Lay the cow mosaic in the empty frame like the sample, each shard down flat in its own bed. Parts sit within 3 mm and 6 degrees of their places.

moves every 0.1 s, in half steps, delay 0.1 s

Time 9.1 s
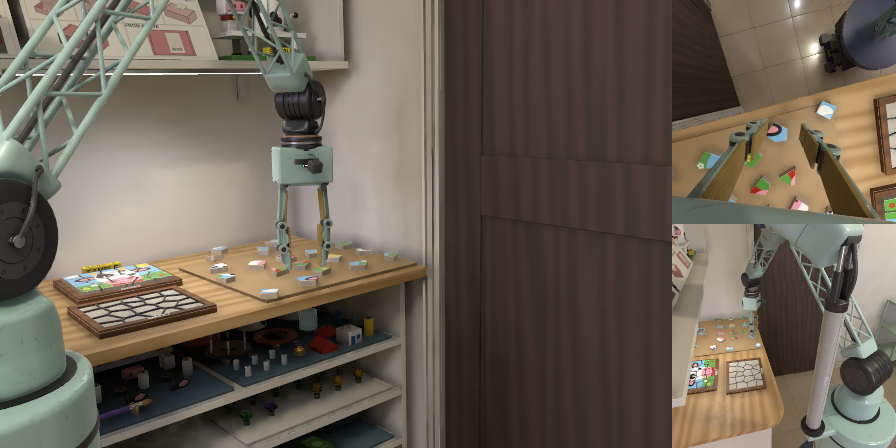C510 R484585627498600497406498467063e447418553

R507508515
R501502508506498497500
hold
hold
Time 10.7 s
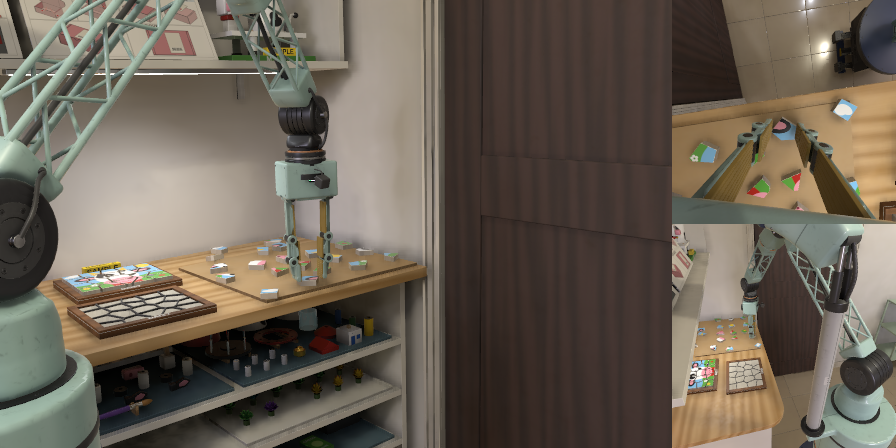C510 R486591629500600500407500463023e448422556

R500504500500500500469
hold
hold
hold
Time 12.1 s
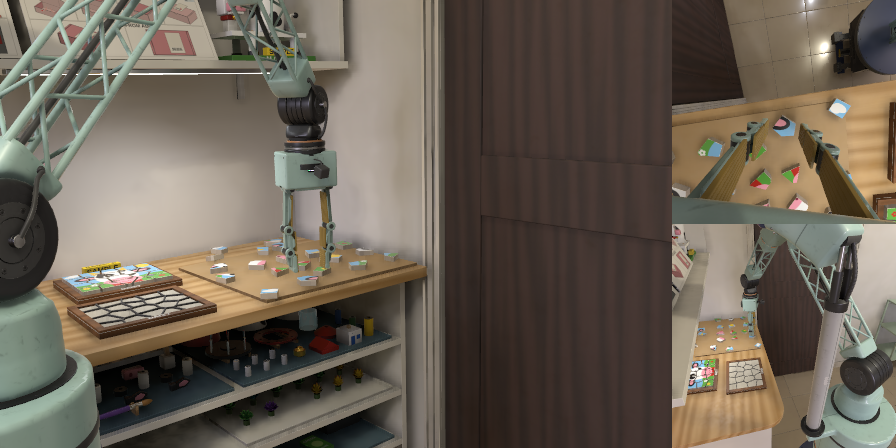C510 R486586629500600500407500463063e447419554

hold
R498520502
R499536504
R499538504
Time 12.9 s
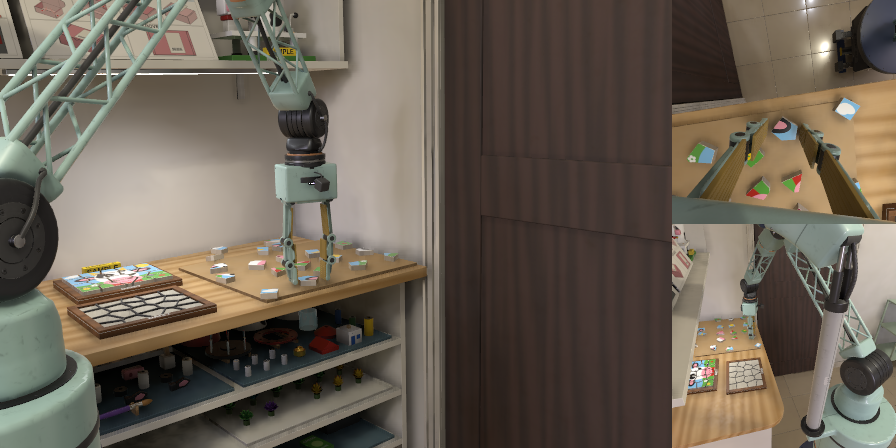C510 R485593630500600500407500463063e449423557

R500500500500498500460
R500500500500498500460
R500500500500500500460
hold
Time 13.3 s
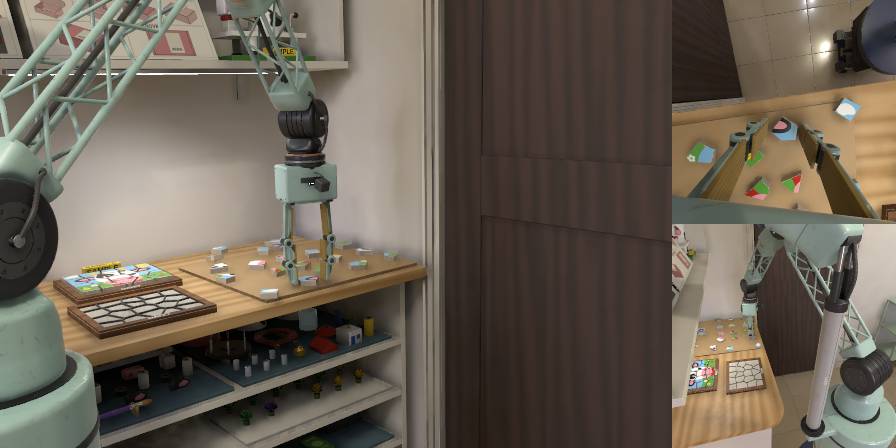C510 R485593630500600500407500462049e449423558

R500500500500500500460
R500500500500500500490
R500500500500500500490
R500500500500500500490
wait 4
R500476500
R498454498500502500500
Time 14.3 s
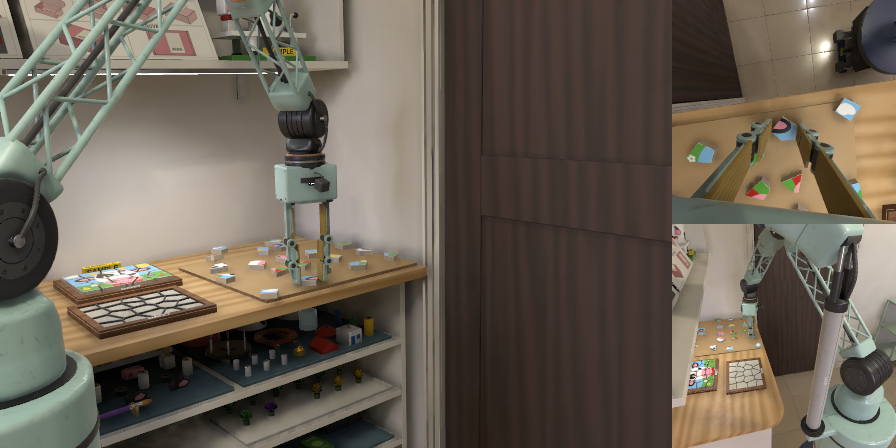C510 R485593630500600500407500462048e448422557

R491454495500510500500
R481476493498524500500
R463484486498544500500
R446480481500560500500
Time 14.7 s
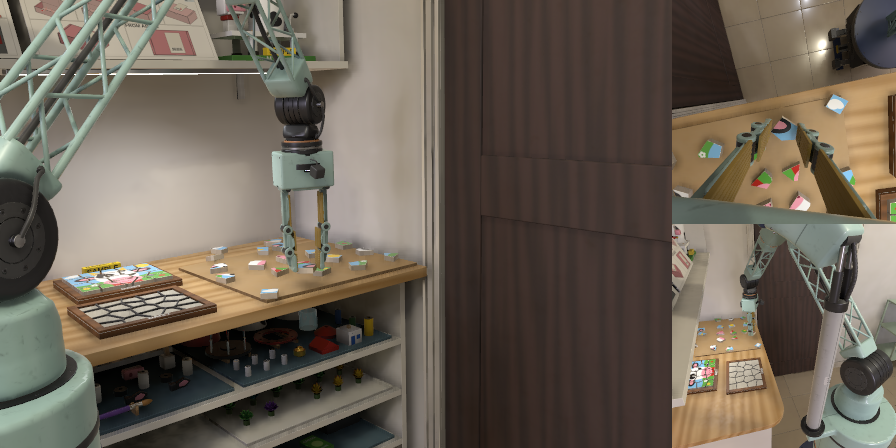C510 R483585628500600500403500474048e444417553

R437484478500570500500
R435490477498574502500
R435498477499576504500
R433498477498576502500
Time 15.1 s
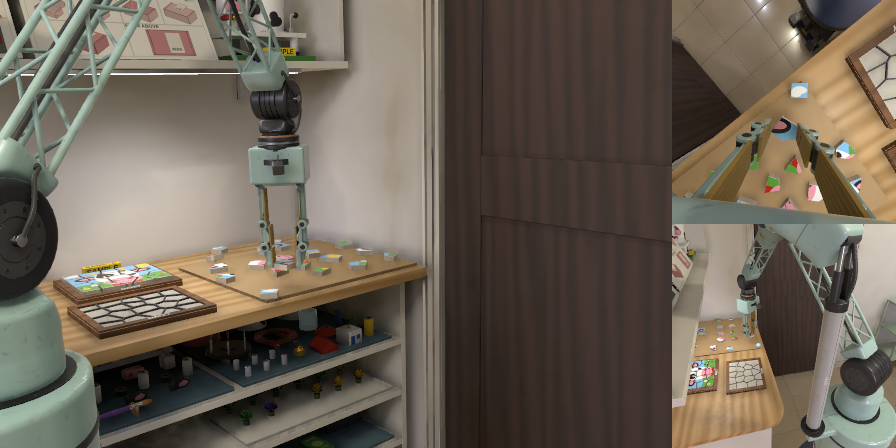C510 R469583624501600501404501526048e436410549

R435498477498574502500
R437498478498574502500
R439496478498572502500
R437500478499572504500
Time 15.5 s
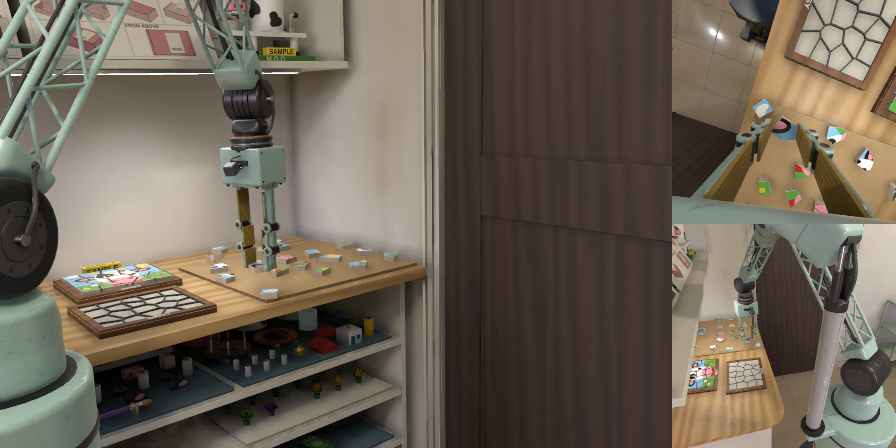C510 R456582619501600501432500574048e428406547

R437498478500572502500
R437498478500572502500
R437498476498572502500
R439500478499572504500
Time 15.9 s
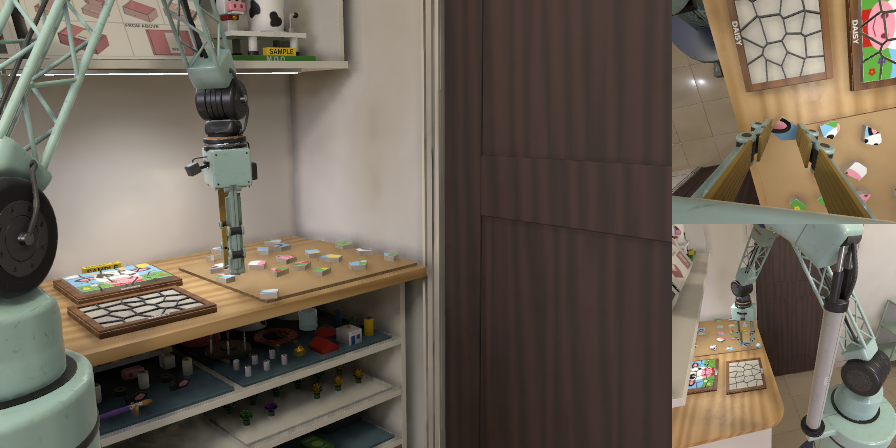C510 R442582614501600501480500598048e420403545

R439500478499574504500
R437502478500574502500
R437506476500572502500
R437508476498570502500
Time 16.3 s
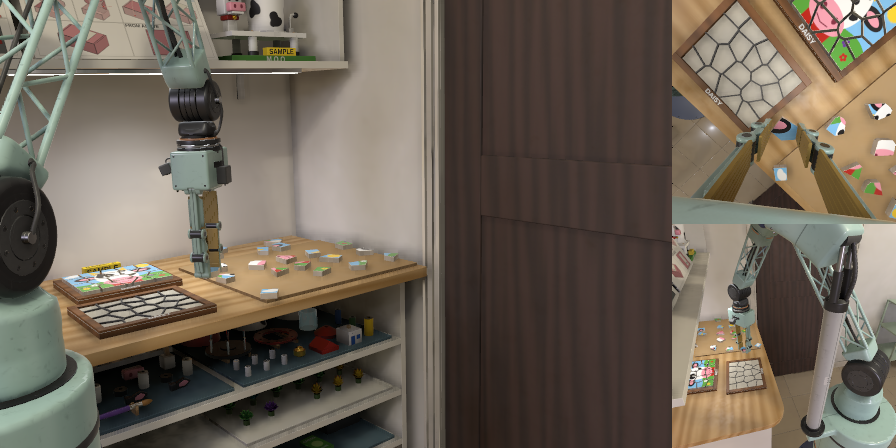C510 R429582609501600501534499594048e413400543

R444510479498568502500
R450510482498560502500
R461506486500546502500
R472504491501532504500
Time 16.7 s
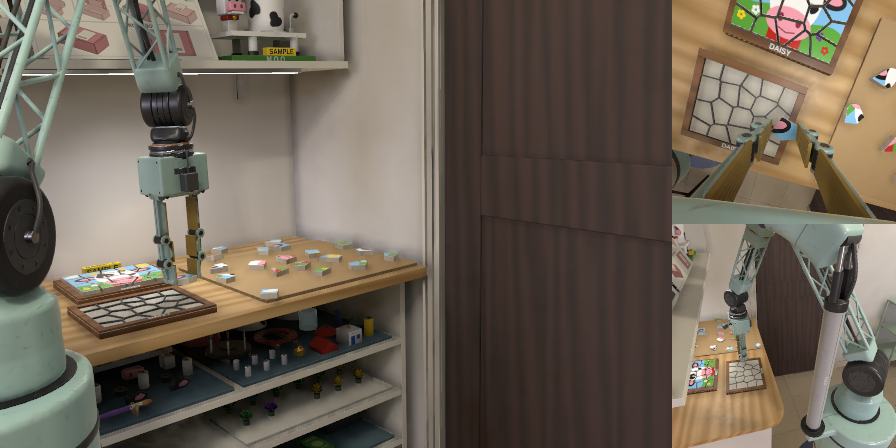C510 R418584605501600500573499569048e407400543

R485502494501518504500
hold
hold
R500500500
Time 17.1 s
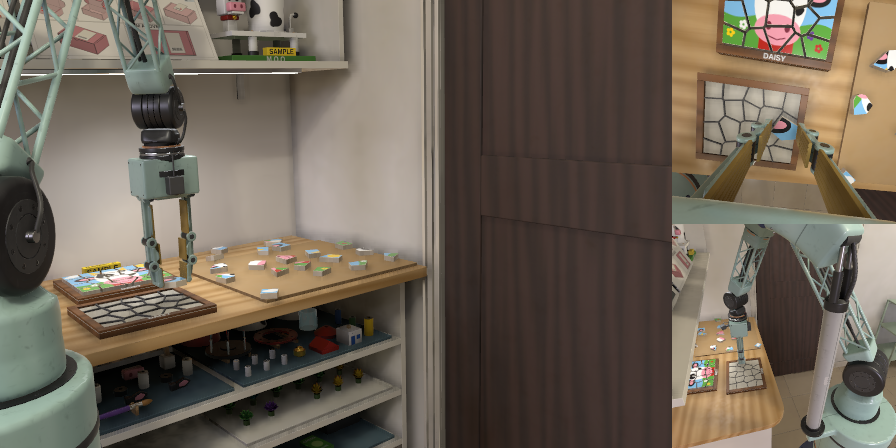C510 R415585604500600500580500560048e407399543

hold
R500500500500500498500
hold
R499500504
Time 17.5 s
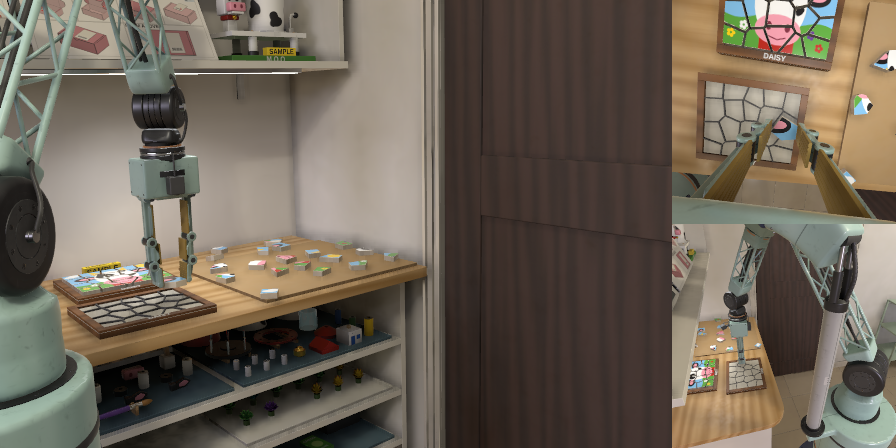C510 R415585604500600500580500560048e406399543

R499500506
R499500508
R499498506
hold
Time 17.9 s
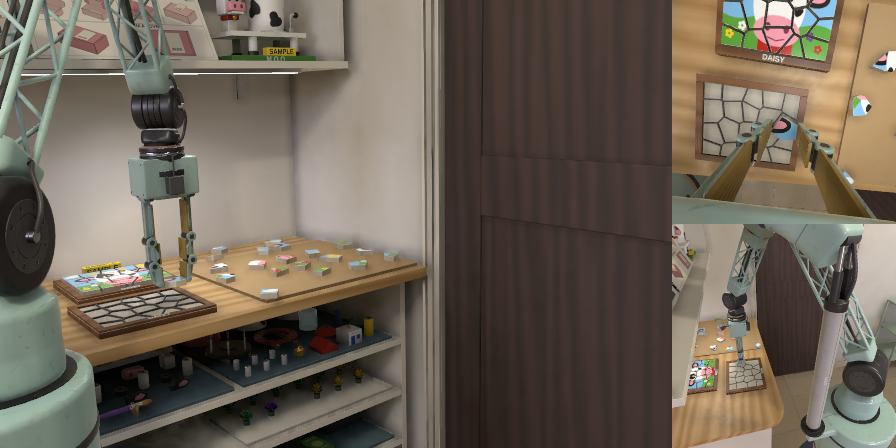C510 R415585605500600500580500560048e406400543

R500500500
hold
hold
R500508500
R500516500
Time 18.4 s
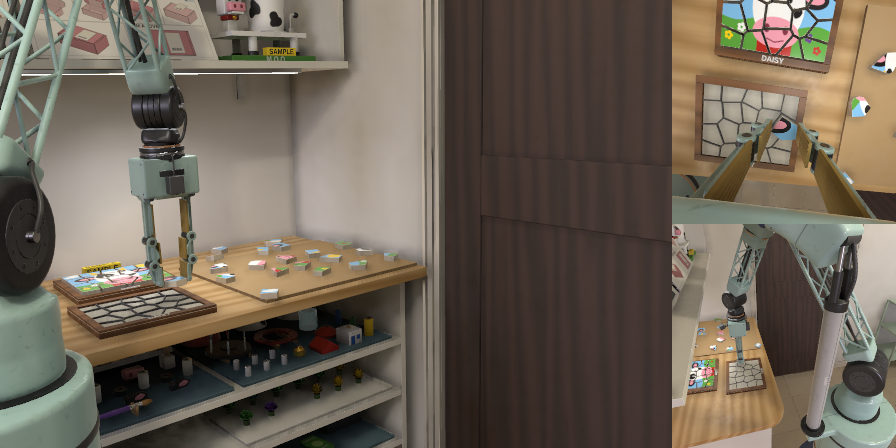C510 R414585605500600500580500560048e406400544

R500520500
R500520500
R500518500
R500512500
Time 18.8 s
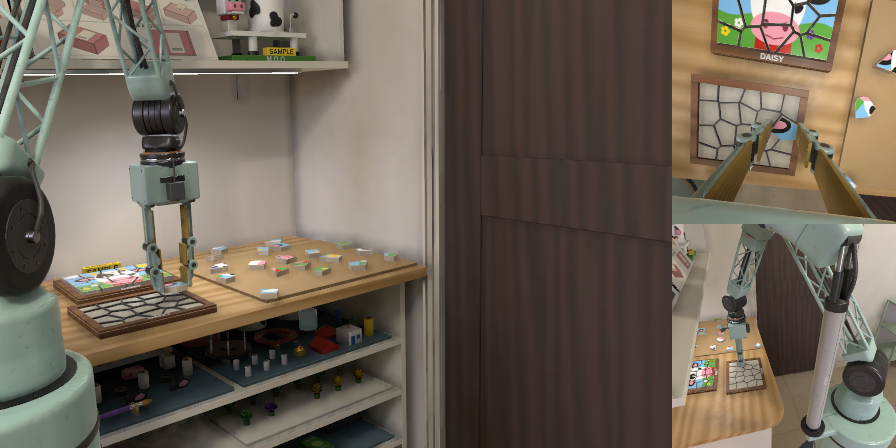C510 R414589605500600500580500560048e407403547

R500504500
hold
hold
R500500500
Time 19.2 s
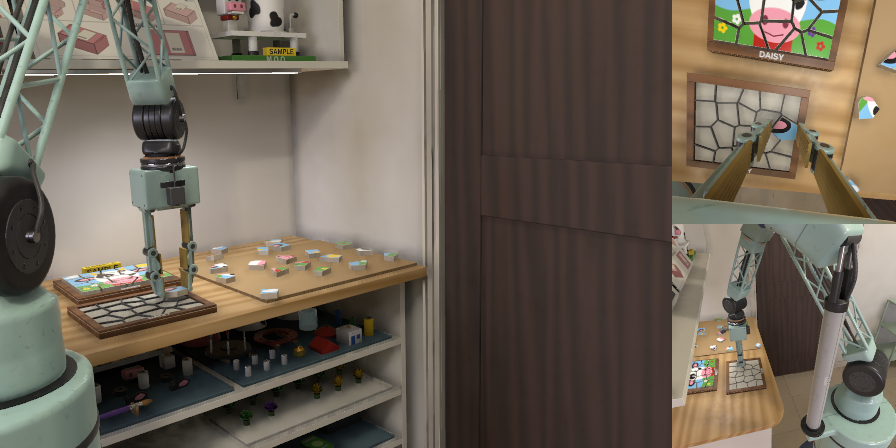C510 R414590605500600500580500560048e407403548

hold
hold
R500500500500498500510
R500500500500498500506
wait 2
R500494500
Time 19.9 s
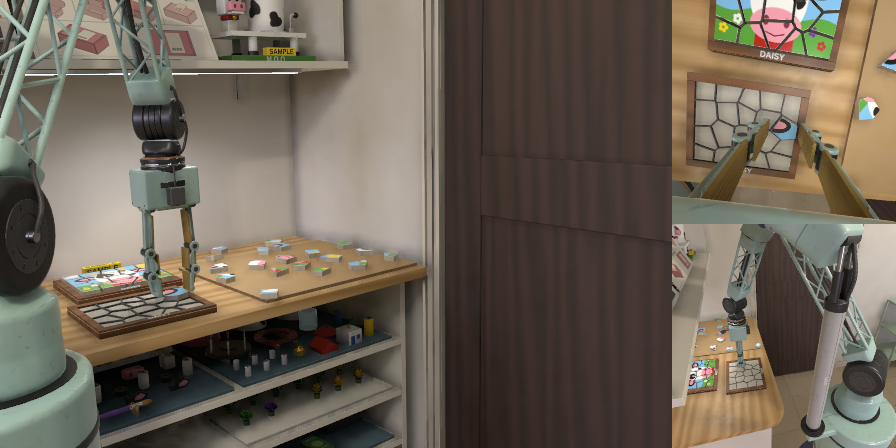C510 R414590605500600500580500561054e407403548

R500486500
R507480507
R519482517500498500500
R541486536498492500500
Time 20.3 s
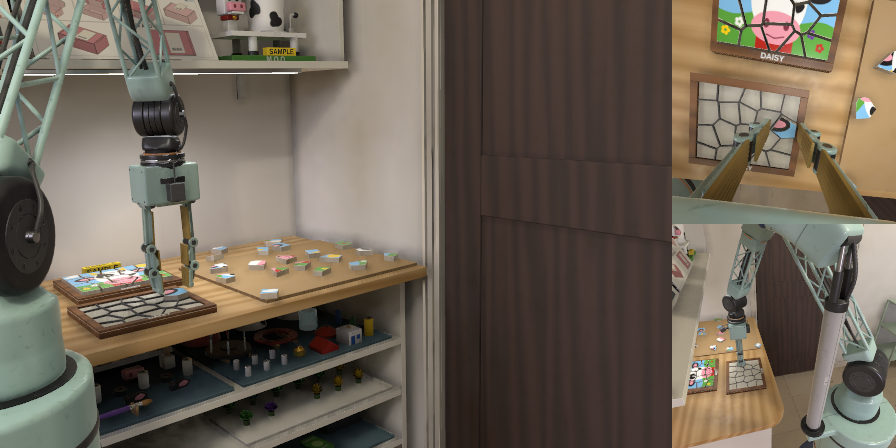C510 R415587606500600501579499561054e407402546

R565486560498486500500
R584488579500482500497
R592492586502480500500
R596498589502480500500
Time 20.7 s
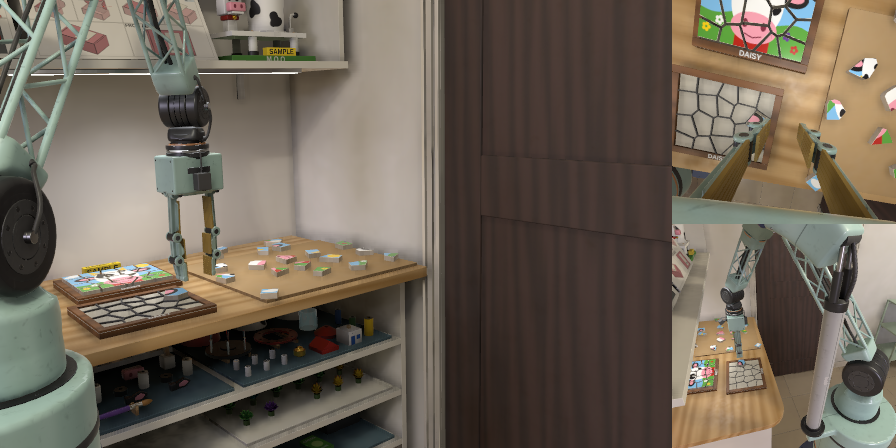C510 R430584620499600499572501569054e417407551

R599500591502480498500
R599502591504480497500
R596502589503480495500
R598502589503480495500
